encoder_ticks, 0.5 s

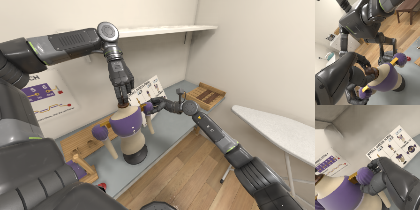R joints 60 -1 -61 73 -87 41 -143, 432 263 321, -56 76 -34, 81 59 -2, 49, tips 15 14 124, 21 78 126, 4 77 125, -12 73 122, -28 74 109. L joints -37 118 50 96 150 -102 -95, 322 315 442, 0 0 -100, 62 78 0, 22, tips 21 -28 124, 24 -66 126, 5 -63 124, -10 -43 56, -22 -42 51. Torso joints 387. Base. Camera 69 40 690, 70 33 -63, 42 -91 0
2726,2039,1357,2877,1053,2519,416,49,15,14,124,21,78,126,4,77,125,-12,73,122,-28,74,109,1631,3396,2614,3138,3760,888,962,22,21,-28,124,24,-66,126,5,-63,124,-10,-43,56,-22,-42,51,387,0,0,2048

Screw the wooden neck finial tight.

2726,2038,1356,2875,1053,2519,417,34,19,31,122,21,69,124,4,72,124,-13,71,121,-28,74,109,1630,3398,2615,3138,3760,887,958,24,21,-27,124,24,-67,126,5,-65,124,-11,-43,56,-21,-42,51,387,0,0,2048
